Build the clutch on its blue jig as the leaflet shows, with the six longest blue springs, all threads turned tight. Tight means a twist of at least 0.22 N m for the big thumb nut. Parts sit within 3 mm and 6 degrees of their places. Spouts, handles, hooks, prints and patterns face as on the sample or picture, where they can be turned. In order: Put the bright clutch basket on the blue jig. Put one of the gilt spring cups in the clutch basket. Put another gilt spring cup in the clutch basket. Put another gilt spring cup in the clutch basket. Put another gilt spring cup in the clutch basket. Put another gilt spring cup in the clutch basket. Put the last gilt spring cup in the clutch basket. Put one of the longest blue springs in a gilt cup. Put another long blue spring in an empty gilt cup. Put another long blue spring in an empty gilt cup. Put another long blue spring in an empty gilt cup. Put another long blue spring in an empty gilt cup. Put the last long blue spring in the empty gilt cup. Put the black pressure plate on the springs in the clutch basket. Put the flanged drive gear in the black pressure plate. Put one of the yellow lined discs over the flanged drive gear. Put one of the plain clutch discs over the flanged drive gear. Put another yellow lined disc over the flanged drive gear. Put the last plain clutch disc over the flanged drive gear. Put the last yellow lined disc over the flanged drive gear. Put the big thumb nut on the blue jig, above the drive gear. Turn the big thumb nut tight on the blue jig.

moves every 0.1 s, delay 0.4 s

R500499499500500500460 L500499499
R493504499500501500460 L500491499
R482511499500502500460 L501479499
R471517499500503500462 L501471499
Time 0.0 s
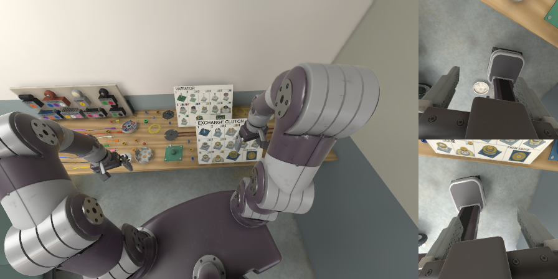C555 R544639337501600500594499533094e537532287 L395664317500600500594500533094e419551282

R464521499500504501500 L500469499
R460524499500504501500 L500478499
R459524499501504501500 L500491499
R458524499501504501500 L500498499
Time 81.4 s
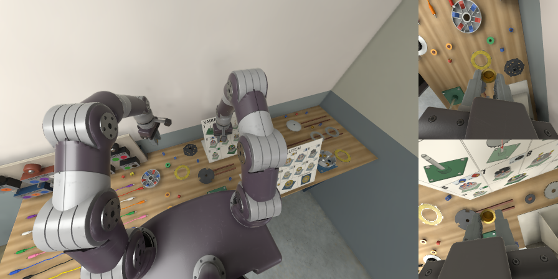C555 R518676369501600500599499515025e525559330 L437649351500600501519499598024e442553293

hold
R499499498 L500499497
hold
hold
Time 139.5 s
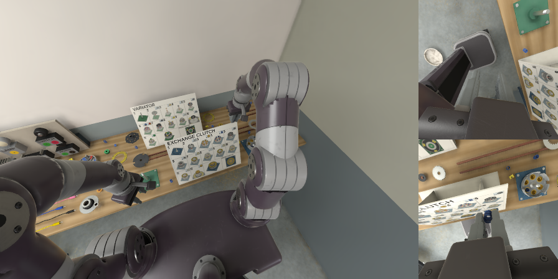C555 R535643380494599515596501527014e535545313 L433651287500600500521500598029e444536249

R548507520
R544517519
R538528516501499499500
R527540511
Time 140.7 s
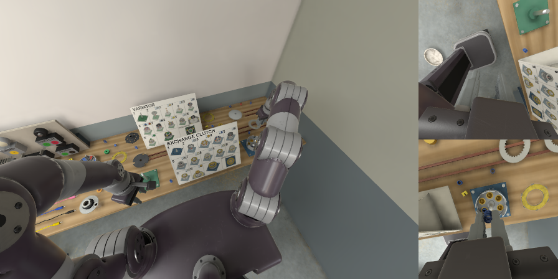C555 R578676398495599515595501531014e560574337 L433651287500600500521500598029e444536249

R500537499
R499521499
hold
hold
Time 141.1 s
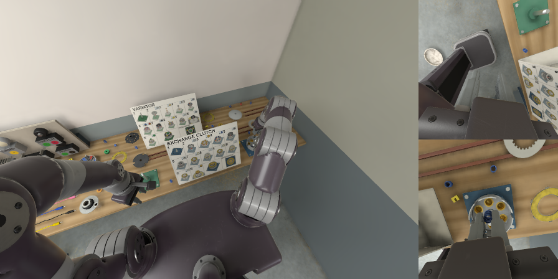C555 R578699398494599515594501533014e562591342 L433651287500600500521500598029e444536249

hold
hold
hold
R499499499
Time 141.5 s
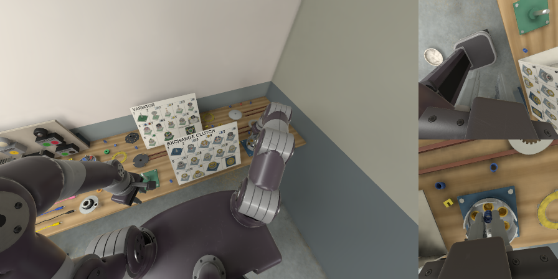C555 R578707398495599515594500533014e563599343 L433651287500600500521500598029e444536249

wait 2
R498506498
R498513499499500499500
R499514500
R499512499
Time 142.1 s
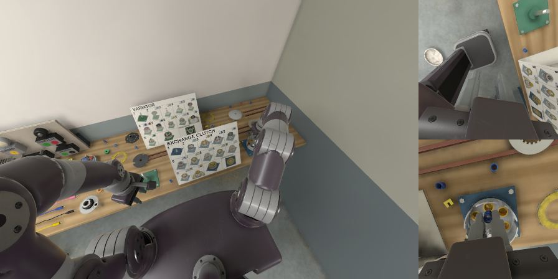C555 R578707398495599515594500533014e563599344 L433651287500600500521500598029e444536249

R499510498
R500508499
R500505499
hold
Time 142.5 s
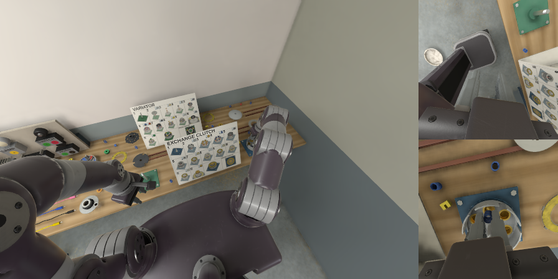C555 R577713398495599514594500533014e562604344 L433651287500600500521500598029e444536249

hold
hold
R499498498
hold
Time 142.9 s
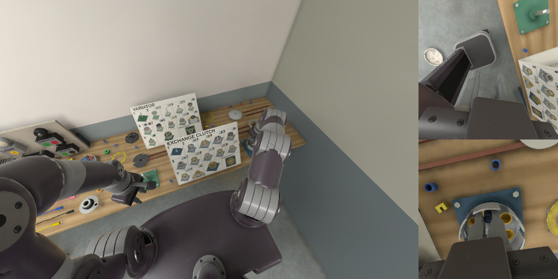C555 R577716398495599514594500533014e562608345 L433651287500600500521500598029e444536249

R499500499
R499501500501501500500
R499502500
R499502500
R499503499
R500504499
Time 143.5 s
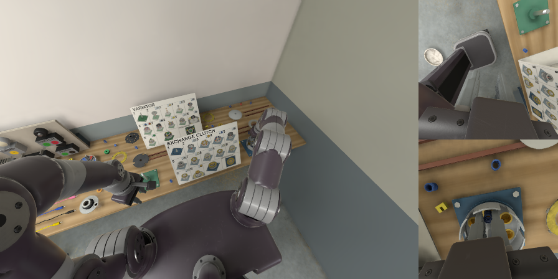C555 R577716398495599514594500533014e562608345 L433651287500600500521500598029e444536249

R500504498
R500502498
R499500499
hold
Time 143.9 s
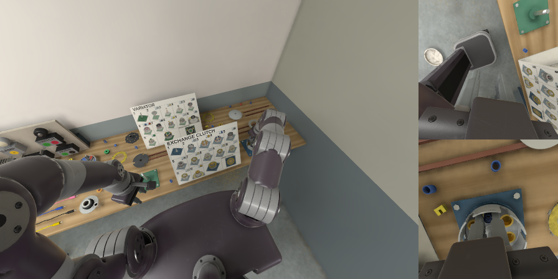C555 R577719398495599515595499532014e562610345 L433651287500600500521500598029e444536249

hold
R500499499500500500510
R500499499500500500505 L500500497
R500497499 L500500495
